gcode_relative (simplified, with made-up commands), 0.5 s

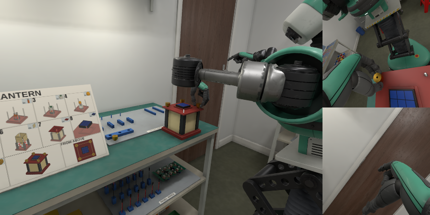R 564 -384 329, 65 0 -76, 76 -1 65, 72, tips 16 -12 123, 15 106 123, 6 44 74, -10 40 66, -21 39 59. L 473 51 159, -1 -2 -100, 90 44 -1, 18, tips 14 -29 125, 25 -62 126, 6 -61 126, -10 -43 56, -22 -41 51. Base. Camera -97 763 416, 74 -61 -30, -63 -78 4

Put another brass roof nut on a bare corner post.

T1 G91 G1 X0.0 Y0.0 Z0.0 A0.0 B0.0 C0.0 S71.7
T2 G91 G1 X0.0 Y0.8 Z0.1 A0.3 B0.2 C45.4 S28.5
T2 M100 (thumb) -0.1 11.5 1.2
T2 M100 (index) 1.3 -11.3 1.3
T2 M100 (middle) 0.0 -9.5 0.8
